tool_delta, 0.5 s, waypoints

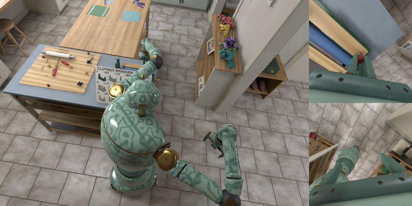R 420 946 322, 1 100 0, 60 0 -80, 110. L 15 1081 1096, 0 100 0, 92 0 39, 17. Base. Camera 1219, 7 84 54, 100 -9 0

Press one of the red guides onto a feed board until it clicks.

R500500500 L500499506500500500483 B500500500
